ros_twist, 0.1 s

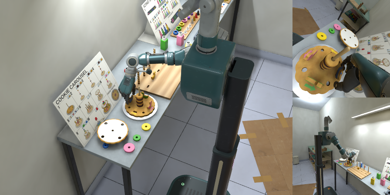R 477 -155 52, 0 -13 -99, 5 99 -13, 36, tips 14 11 124, 15 82 125, 6 43 70, -10 41 62, -22 40 56. Base. Camera -202 1114 1530, 29 -63 -72, -92 -40 -2

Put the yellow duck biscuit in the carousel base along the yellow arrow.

twist: {linear: {x: 0.041, y: -0.003, z: 0.080}, angular: {x: 0.00, y: 0.00, z: 0.00}}
gripper: {position: 0.036}
thumb: {thumb_x: 0.000, thumb_y: 0.000, thumb_z: 0.000}
index: {index_x: 0.000, index_y: 0.000, index_z: 0.000}
middle: {middle_x: 0.000, middle_y: 0.000, middle_z: 0.000}
ring: {ring_x: 0.000, ring_y: 0.006, ring_z: 0.020}
little: {little_x: -0.005, little_y: 0.002, little_z: 0.010}
cmd_vel: {linear: {x: 0.000, y: 0.000}, angular: {z: 0.00}}
